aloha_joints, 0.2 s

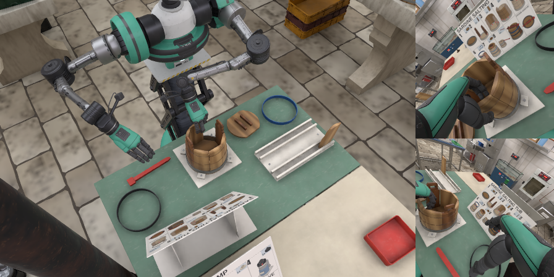R joints -46 72 55 119 98 -67 -9, 371 -369 300, -7 15 -99, 91 42 0, 96, tips 15 -12 123, 21 106 124, 4 106 125, -13 107 122, -28 104 102. L joints 82 5 -105 113 43 -93 113, 319 -102 162, -2 1 -100, -100 0 2, 36, tips 15 -21 125, 24 -72 125, 6 -72 125, -10 -41 61, -22 -39 56. Torso joints 406. Base. Camera 1041 -443 1287, -48 26 -84, 53 85 -3
[1.434, 0.093, -1.840, 1.974, 0.743, -1.624, 1.968, 0.37, 0.015, -0.021, 0.125, 0.024, -0.072, 0.125, 0.006, -0.072, 0.125, -0.010, -0.041, 0.061, -0.022, -0.039, 0.056, -0.809, 1.265, 0.968, 2.071, 1.718, -1.166, -0.162, 1.00, 0.015, -0.012, 0.123, 0.021, 0.106, 0.124, 0.004, 0.106, 0.125, -0.013, 0.107, 0.122, -0.028, 0.104, 0.102, 0.406, 0.000, 0.000, 0.000]

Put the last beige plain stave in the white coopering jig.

[1.436, 0.093, -1.837, 1.975, 0.746, -1.626, 1.966, 0.37, 0.015, -0.022, 0.125, 0.024, -0.072, 0.125, 0.006, -0.072, 0.125, -0.010, -0.039, 0.065, -0.021, -0.039, 0.058, -0.809, 1.265, 0.968, 2.071, 1.718, -1.166, -0.162, 1.00, 0.015, -0.012, 0.123, 0.021, 0.106, 0.124, 0.004, 0.106, 0.125, -0.013, 0.107, 0.122, -0.028, 0.104, 0.102, 0.406, 0.000, 0.000, 0.000]
